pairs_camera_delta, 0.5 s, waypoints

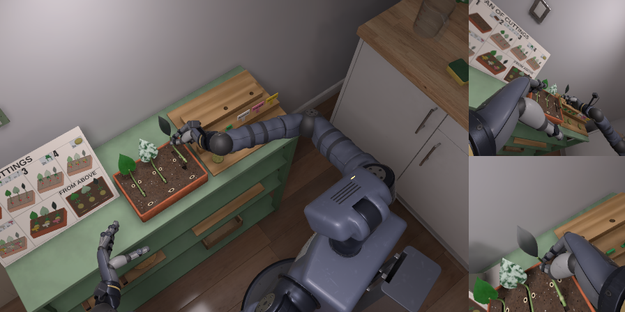R -207 -55 1565, -82 36 45, 1 -77 64, 0, tips 15 36 124, 17 51 125, 6 44 66, -10 42 59, -22 40 54. L -287 224 1267, 61 -59 54, 79 52 -33, 96, tips 15 12 123, 21 -106 124, 4 -106 125, -13 -107 122, -28 -104 102. Base. Camera 1480, 2 -47 -88

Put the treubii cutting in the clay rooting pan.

R: position x=-2 y=+4 z=+0 rotation rx=+0.0 ry=+0.4 rz=-0.2 thumb thumb_x=+2 thumb_y=+6 thumb_z=-2 index index_x=+0 index_y=+0 index_z=-1 middle middle_x=+0 middle_y=+0 middle_z=+1 ring ring_x=+0 ring_y=+0 ring_z=+0 little little_x=+1 little_y=+0 little_z=+1 | L: position x=+0 y=+0 z=+0 | base forward=+0 left=+0 turn_left=+0.0
